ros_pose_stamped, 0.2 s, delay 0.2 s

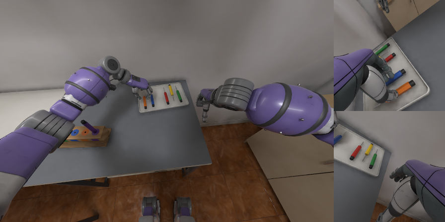R 457 -158 915, 0 0 -100, 100 0 0, 96, tips 15 -12 123, 21 106 124, 4 106 125, -13 107 122. L 573 128 865, 5 1 -100, -20 98 -1, 27, tips 15 -26 125, 24 -68 125, 6 -68 126, -10 -40 66. Base. Head 0 54. Camera 154 0 1318, 58 0 -81, 0 -100 0
right_pose: {position: {x: 0.4573, y: -0.1582, z: 0.9152}, orientation: {x: -0.707, y: -0.707, z: 0.000, w: 0.000}}
right_gripper: {position: 0.0960}
right_thumb: {thumb_x: 0.0149, thumb_y: -0.0120, thumb_z: 0.1231}
right_index: {index_x: 0.0211, index_y: 0.1057, index_z: 0.1242}
right_middle: {middle_x: 0.0039, middle_y: 0.1063, middle_z: 0.1253}
right_ring: {ring_x: -0.0126, ring_y: 0.1067, ring_z: 0.1216}
left_pose: {position: {x: 0.5732, y: 0.1282, z: 0.8653}, orientation: {x: -0.102, y: 0.994, z: 0.000, w: 0.025}}
left_gripper: {position: 0.0273}
left_thumb: {thumb_x: 0.0152, thumb_y: -0.0258, thumb_z: 0.1246}
left_index: {index_x: 0.0236, index_y: -0.0683, index_z: 0.1253}
left_middle: {middle_x: 0.0061, middle_y: -0.0681, middle_z: 0.1257}
left_ring: {ring_x: -0.0099, ring_y: -0.0402, ring_z: 0.0658}
base: {forward: 0.0000, left: 0.0000, turn_left: 0.000}
head: {pan: 0.001, tilt: 0.950}

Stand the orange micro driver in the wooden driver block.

right_pose: {position: {x: 0.4573, y: -0.1581, z: 0.9151}, orientation: {x: -0.707, y: -0.707, z: 0.000, w: 0.000}}
left_pose: {position: {x: 0.5731, y: 0.1285, z: 0.8603}, orientation: {x: -0.102, y: 0.994, z: 0.000, w: 0.025}}
left_gripper: {position: 0.0251}
left_thumb: {thumb_x: 0.0152, thumb_y: -0.0268, thumb_z: 0.1246}
left_index: {index_x: 0.0236, index_y: -0.0663, index_z: 0.1253}
left_middle: {middle_x: 0.0061, middle_y: -0.0671, middle_z: 0.1257}
left_ring: {ring_x: -0.0099, ring_y: -0.0402, ring_z: 0.0659}
base: {forward: -0.0002, left: 0.0001, turn_left: 0.000}
